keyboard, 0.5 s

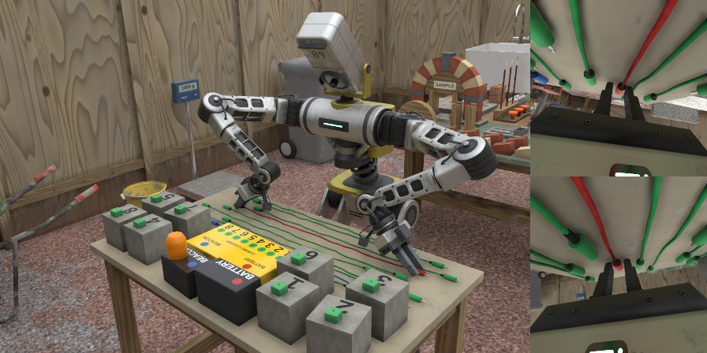R -125 709 1631, -51 71 49, -70 0 -72, 20. L 354 709 1151, 50 71 -50, 71 0 71, 21. Base. Camera 724, -2 35 94, 100 5 0

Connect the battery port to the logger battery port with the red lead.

R> r7 s2 x20 L> a2 r7 x21
